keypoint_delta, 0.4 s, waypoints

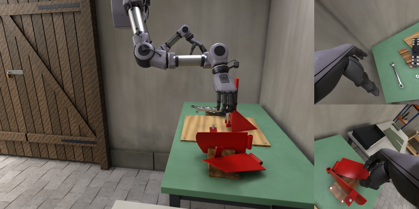R 279 268 821, 3 99 15, 9 15 -98, 34, tips 15 22 125, 23 71 126, 5 71 125, -13 71 122, -33 73 109. L 312 120 1679, 0 100 0, -100 0 -1, 96, tips 15 12 123, 26 -105 124, 5 -106 125, -16 -106 122, -40 -102 103. Base. Camera 516, -1 29 96, 100 3 0

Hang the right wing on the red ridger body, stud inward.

R511601538499502495500500504t500501500i500499500m500500500r500499500l500499500 L500500500
